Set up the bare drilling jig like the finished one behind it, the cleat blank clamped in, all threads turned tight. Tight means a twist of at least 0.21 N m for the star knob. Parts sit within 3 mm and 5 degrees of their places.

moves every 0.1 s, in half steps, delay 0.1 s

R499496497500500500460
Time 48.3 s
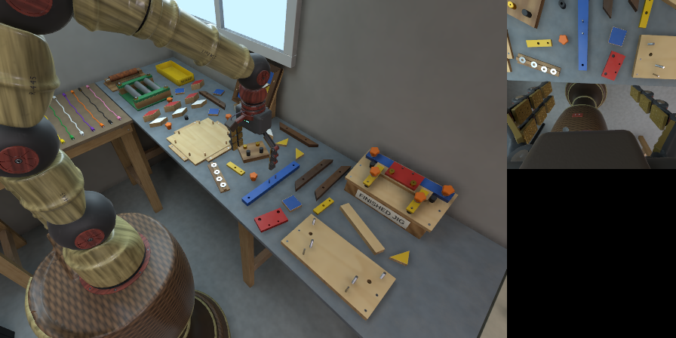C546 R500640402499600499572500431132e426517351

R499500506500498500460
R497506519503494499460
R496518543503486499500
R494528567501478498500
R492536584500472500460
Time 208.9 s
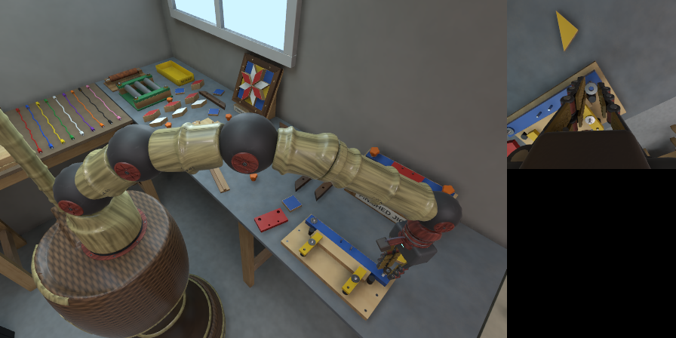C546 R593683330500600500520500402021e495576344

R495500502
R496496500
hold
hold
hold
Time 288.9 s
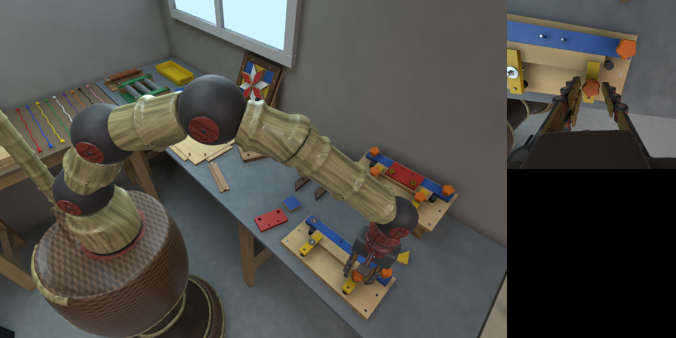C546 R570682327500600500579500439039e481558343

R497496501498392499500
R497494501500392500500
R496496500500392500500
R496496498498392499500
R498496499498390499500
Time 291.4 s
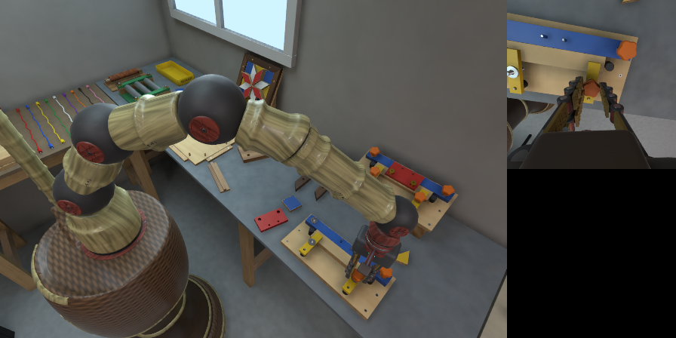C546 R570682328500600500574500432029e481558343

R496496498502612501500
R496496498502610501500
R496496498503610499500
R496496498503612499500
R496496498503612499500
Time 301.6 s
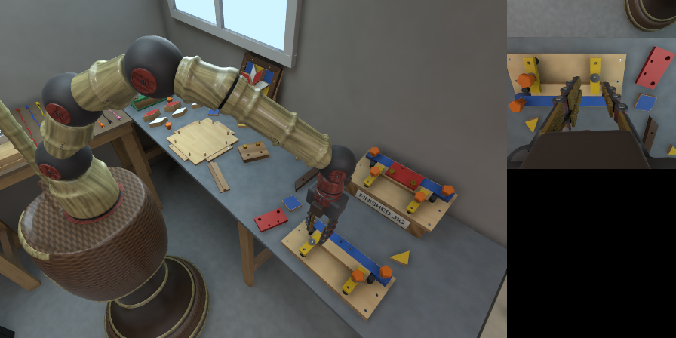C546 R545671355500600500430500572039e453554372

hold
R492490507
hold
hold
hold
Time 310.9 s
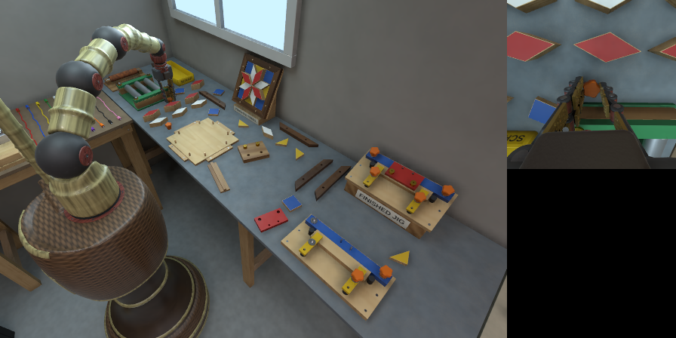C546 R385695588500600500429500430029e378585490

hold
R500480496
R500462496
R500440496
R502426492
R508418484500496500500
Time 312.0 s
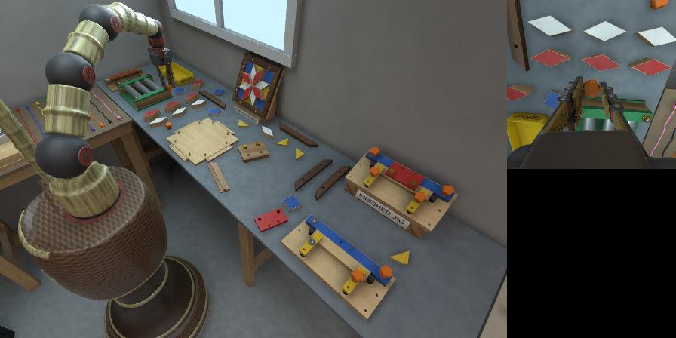C546 R392671579500600500435500424029e380565480

R567494411498468499500
R567494411498464499500
R569496412498462499500
R569496412498462499500
R569496412498462499500
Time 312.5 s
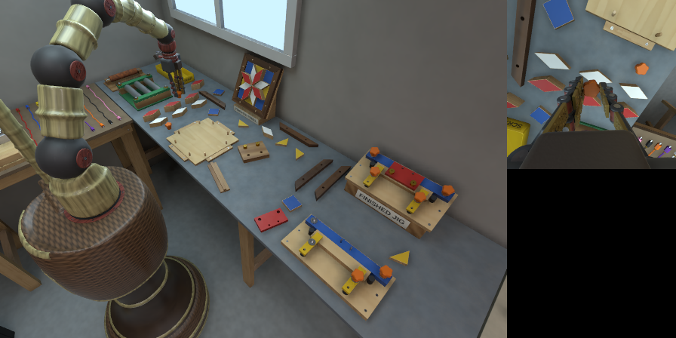C546 R410670557500600501461501408029e388550465

R567496411498462499500
R567496411498462499500
R569496412499462497500
R569496412499462497500
R567496411498464499500
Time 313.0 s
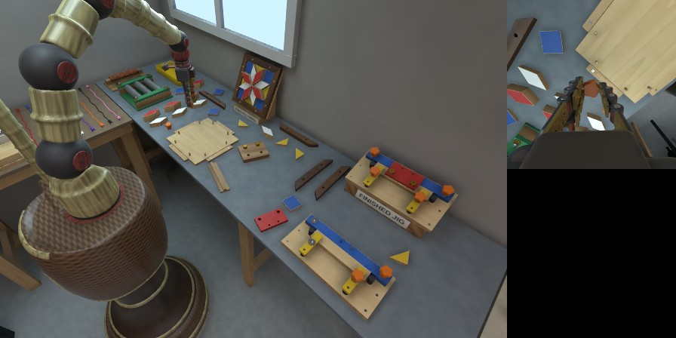C546 R428670534500600500496500400029e396541452

R567496411498464499500
R569496412498462499500
R569496412498462499500
R569496412498462499500
R567496411499462497500
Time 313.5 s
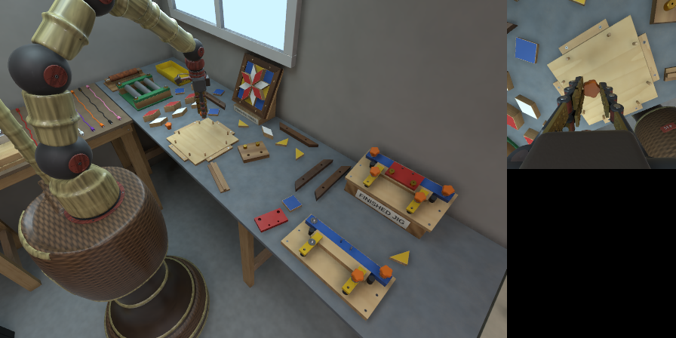C546 R446670510499600500530501405029e403536439

R569496412499462497500
R567496411498462499500
R569496412498462499500
R569498412499462497500
R569498412499462497500
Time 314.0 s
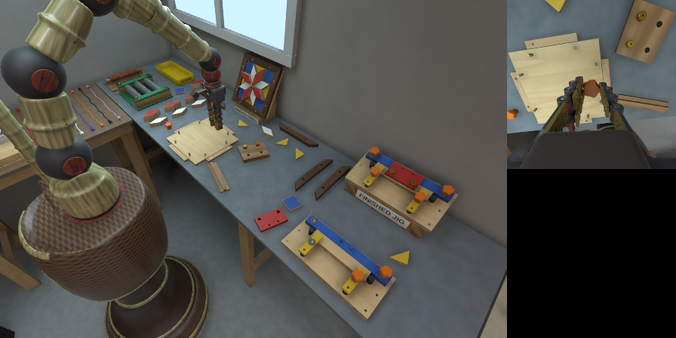C546 R464670487499600500561501421029e409533428

R567496411498462499500
R569496412498462499500
R569496412499462497500
R570498410499462497500
R569496412498462499500
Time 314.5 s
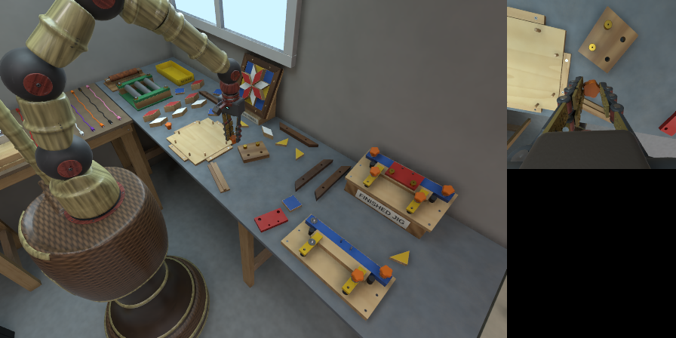C546 R482670464499600501585501447029e416532418

R569498412498462499500
R569498412497462496500
R568498414497462496500
R568496414498462499500
R568496414498462499500
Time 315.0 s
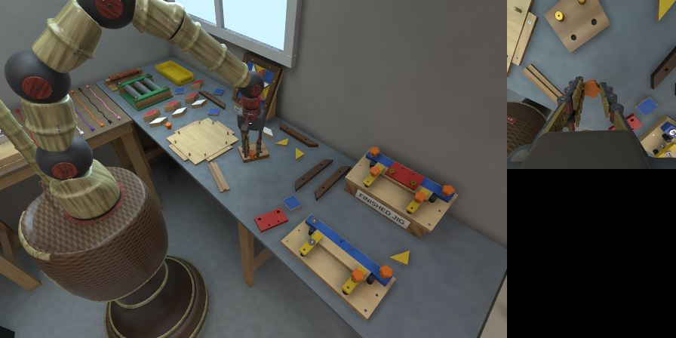C546 R498670443500600500597501476029e425534409

R568496414499462497500
R566496413499462497500
R566496413498462499500
R567496415498462499500
R567496415499462497500
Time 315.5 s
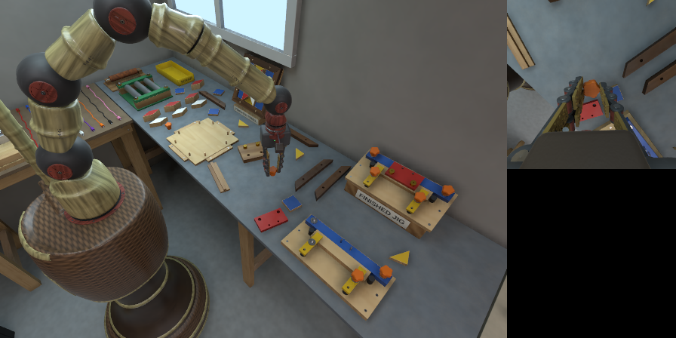C546 R518670417499600501599501515029e436539400

R565496415497464496500
R565496415497466496500
R565496415498470499500
R563496415498474499500
R562498420499478497500
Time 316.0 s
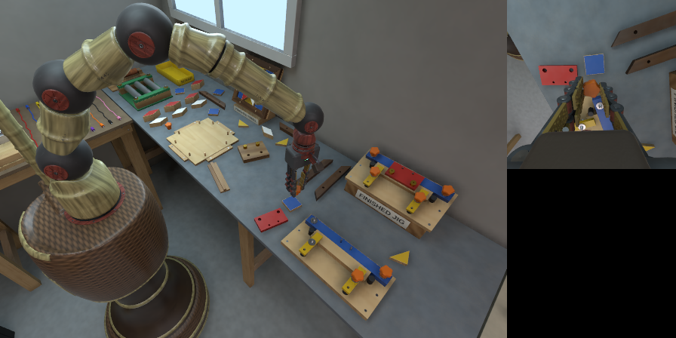C546 R537670394499600500589501545029e447546390

R551504432499484497500
R539512448499490497500
R521528468498494499500
R507538486
R501536498
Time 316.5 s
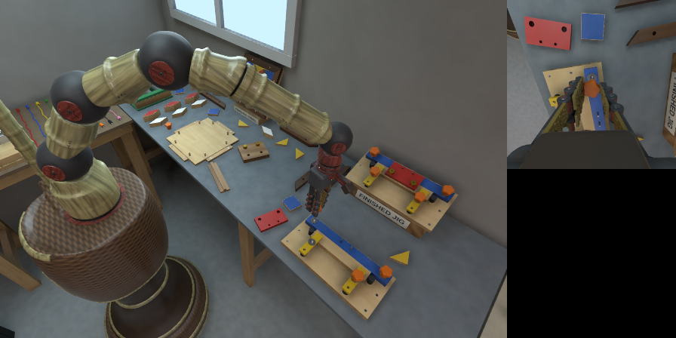C546 R549673378499600500582501557029e456556383

R499524502
R496510500501500498500
R496500500
hold
hold
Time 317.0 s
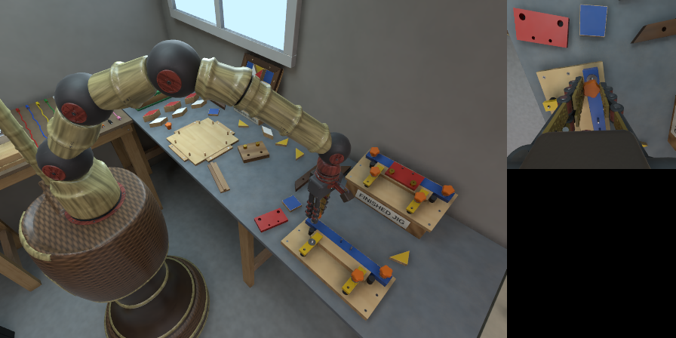C546 R550680378500600500582500557029e458559382

hold
hold
R495496502
R494496503
hold
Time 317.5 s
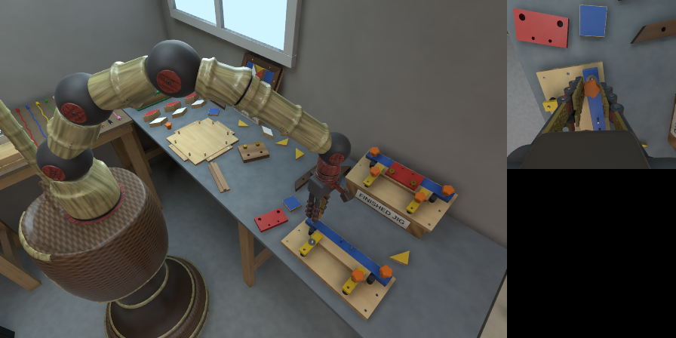C546 R550680378500600500582500557029e458559382

hold
hold
R497502501
R496508503
R496510503
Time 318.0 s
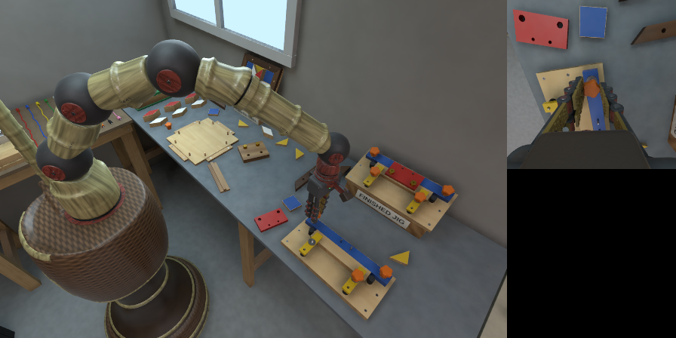C546 R550681378500600500582500557029e458559383

R496508500
R496506498
R496504498
hold
R496498500
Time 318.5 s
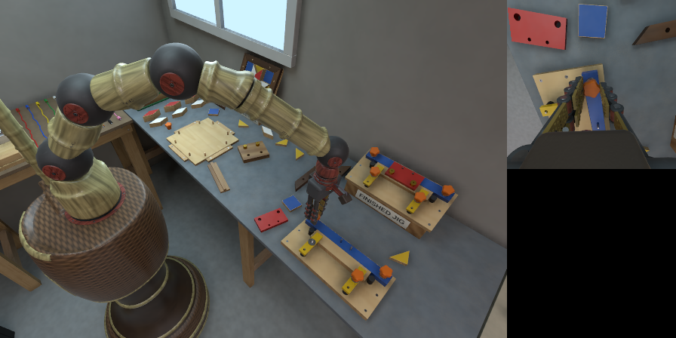C546 R550684379500600500582500557029e459560383

hold
hold
R496498500500544500500
R496498498500586500500
R496498498500604500500
R496498498500606500500
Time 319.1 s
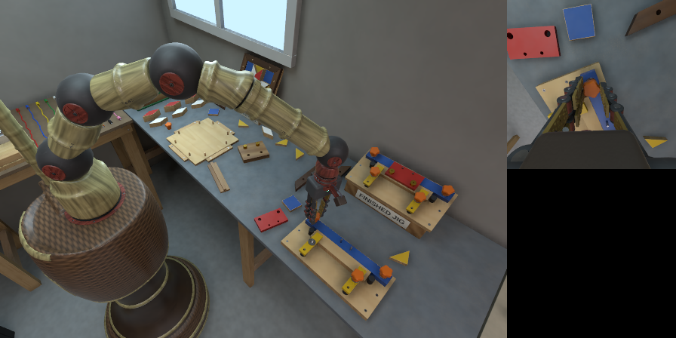C546 R550684379500600500595500530029e459560383

R495498497500606500500
R495498497502606501500
R495498497502608501500
R495498497502608501500
R495498497502606501500
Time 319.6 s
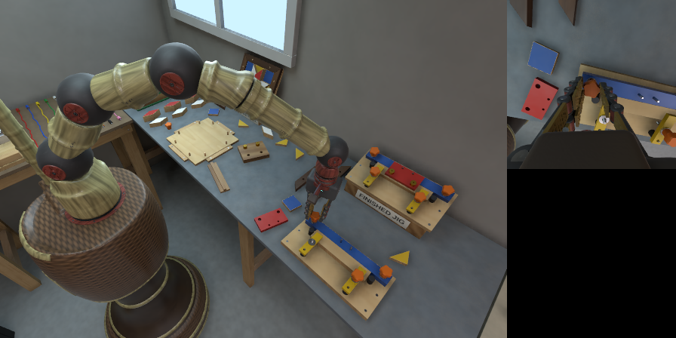C546 R550684379500600500579500438029e459560383

R495498497502606501500
R494498499502606501500
R494498499502606501500
R494498499502608501500
R492498498503608499500
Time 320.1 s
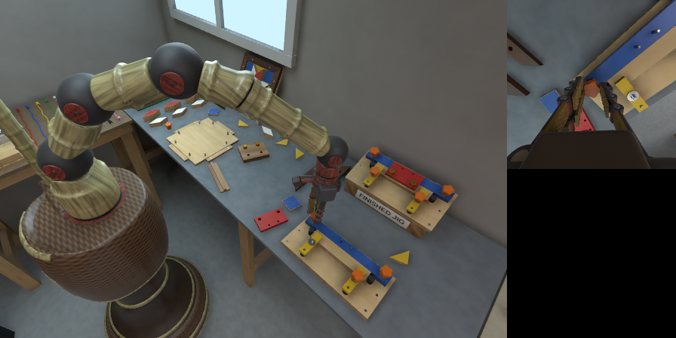C546 R550684379500600499494499400029e459560383

R492498498503606499500
R492498498503606499500
R494498499502606501500
R494498499502608501500
R494498499503608499500
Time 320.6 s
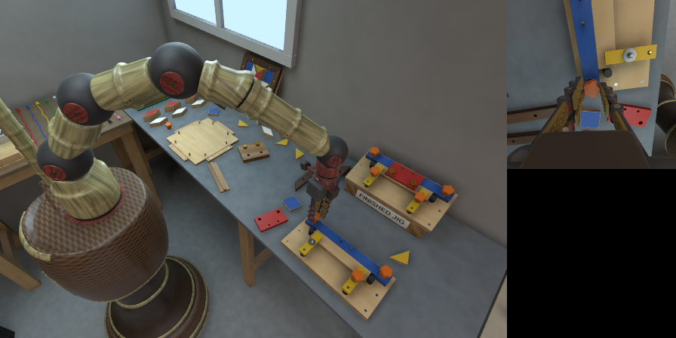C546 R550684378500600499414500449029e459560383

R494498499503606499500
R494498499503606499500
R494498499502606501500
R494498499502608501500
R493498501500608500500
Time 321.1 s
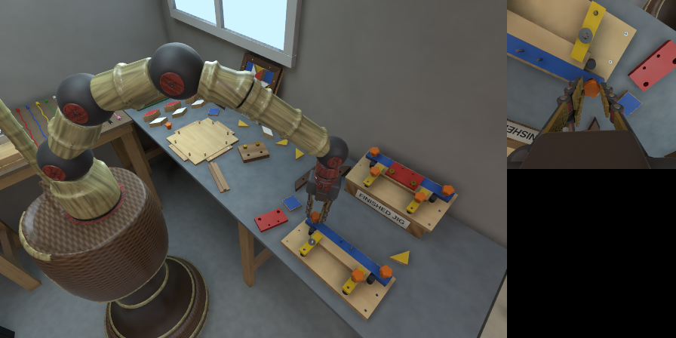C546 R550684378500600500409500542029e459560383

R496498500502606501500
R496498500502598501510
R496498500500564500500
hold
hold
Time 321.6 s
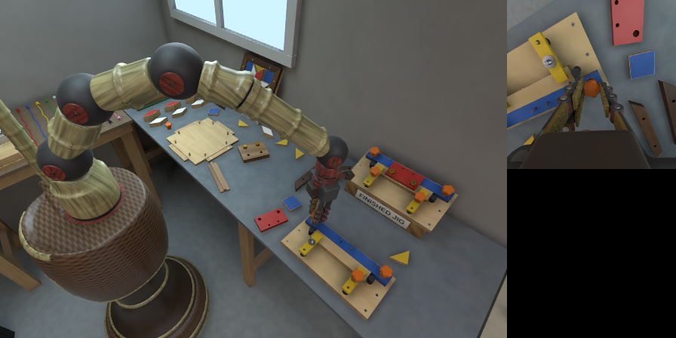C546 R550684378500600500472500596029e459560383

R496498500
hold
R497496501500494500500
R497496501500456500500
R497496501500416500500
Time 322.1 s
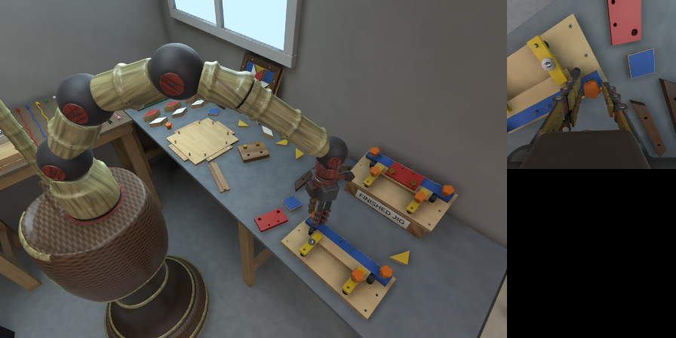C546 R549684378500600500472500596039e459560383

R498496499500396500500
R496496498500392500500
R496496498500390500500
R496496500501390498500
R497496501501392498500
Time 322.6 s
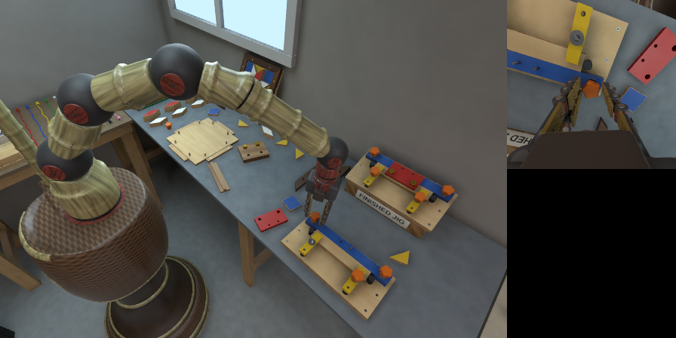C546 R549684378499600500408499538039e459561383

R497494501498392499500
R497494501498392499500
R497496501498392499500
R496496498500392500500
R496496498500392500500
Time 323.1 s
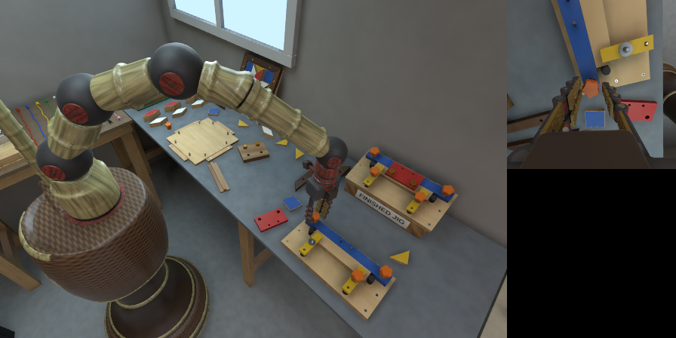C546 R549684379500600500418500443039e459560383

R498496499498392499500
R497496501498390499500
R497496501500390500500
R497496501500392500500
R496496498498392499500
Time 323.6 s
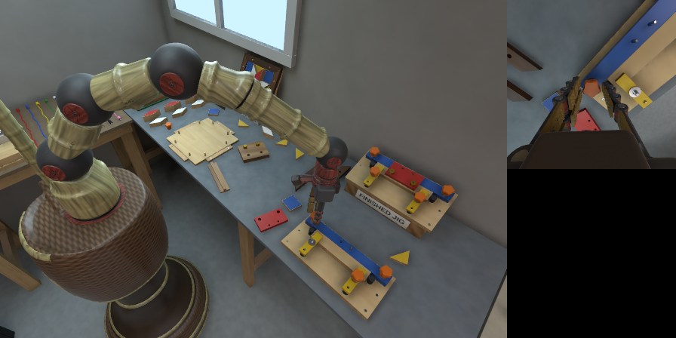C546 R549684379500600500504500400039e459560383

R496496500498392499500
R497496501500392500500
R497496501500392500500
R498496499498390499500
R496496498498390499500
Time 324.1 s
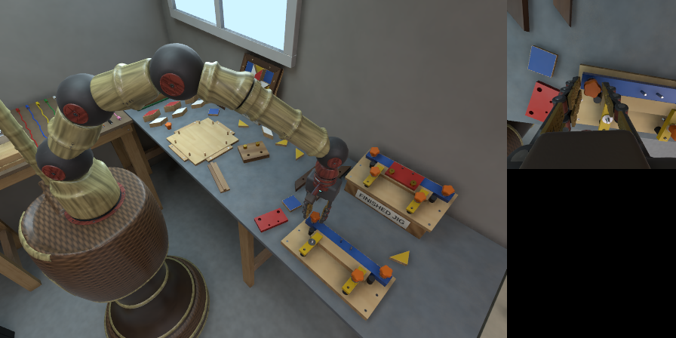C546 R549684378500600500586501449039e459561383

R497496501500392500500
R497496501500392500500
R498496499500392500500
R496496500498392499500
R496496500499392497500
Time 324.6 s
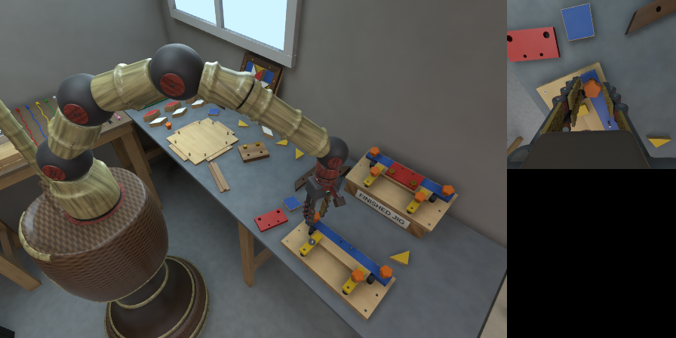C546 R550684378499600500589501545039e459561383

R496496500501398498480
R498494499500430500500
R498496499500466500500
R497496501500488500500
hold
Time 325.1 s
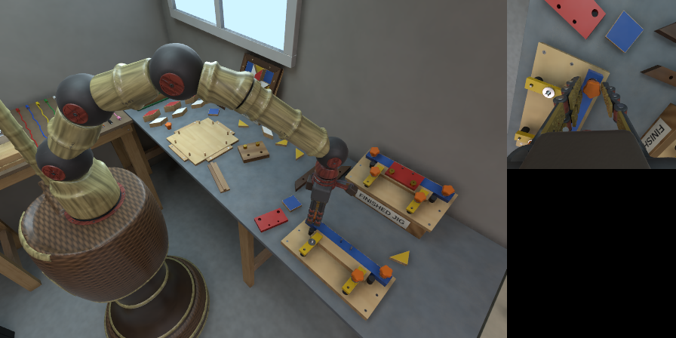C546 R549684378500600500538500592037e459560383

hold
hold
hold
R496496500500546500500
R496496500500590500500
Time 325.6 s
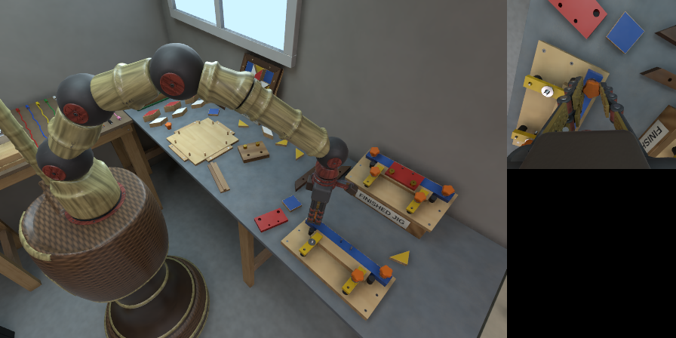C546 R550684379500600500535500594029e459560383

R496496498500610500500
R496496498502610501500
R496496498502612501500
R495496497500612500500
R495496497500612500500
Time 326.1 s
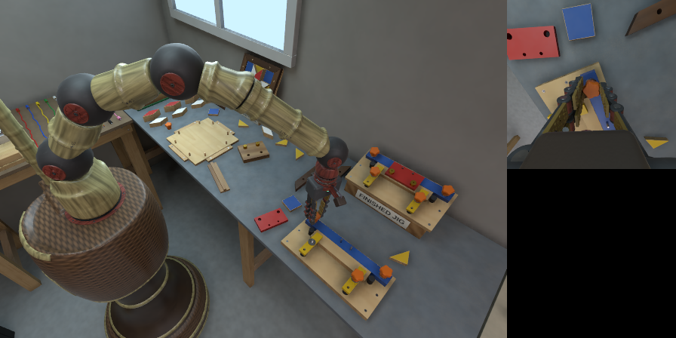C546 R550684379500600500596500529029e459560383

R495496497502610501500
R495496497502610501500
R495496497502612501500
R494496499500612500500
R494496499500612500500
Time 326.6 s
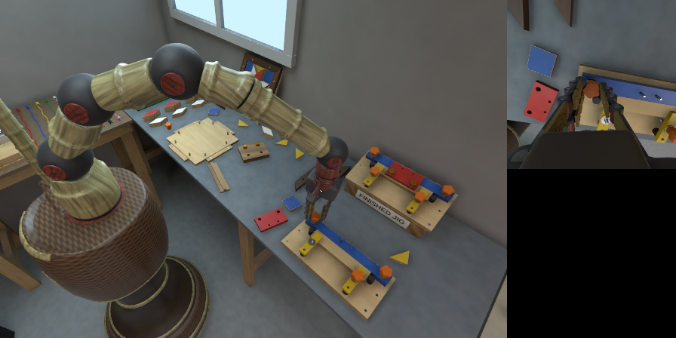C546 R550684379500600500582500442029e459560383

R494496499502612501500
R494496499502612501500
R494496499503612499500
R494496499503612499500
R494496499503612499500
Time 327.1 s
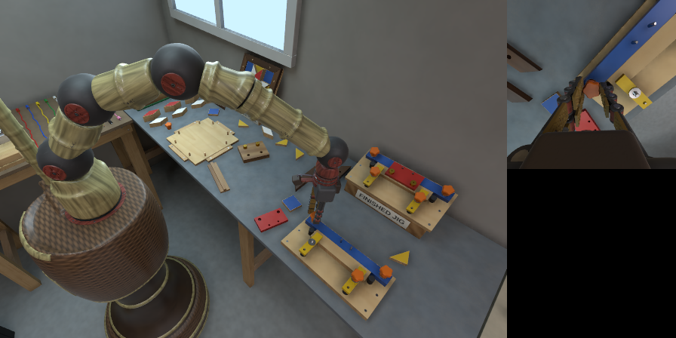C546 R550684379500600499484499401029e459560383

R494496499502610501500
R494496499503610499500
R494496499503612499500
R494496499503612499500
R494496499503612499500
